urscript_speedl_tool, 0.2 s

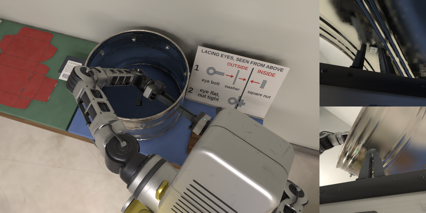R 91 913 397, -80 0 61, 45 67 59, 6. L 64 911 418, 79 0 -61, 44 70 56, 30. Base. Camera 1117, 1 91 41, 100 -1 0

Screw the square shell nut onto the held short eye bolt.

speedl(in_tool([0.000, 0.000, 0.000, 0.00, 0.00, 0.00]), a=5) # right
rq_move(255) # right
speedl(in_tool([0.000, 0.000, 0.000, 0.00, 0.00, 0.00]), a=5) # left
rq_move(246) # left
set_base([0.000, 0.000, 0.00])
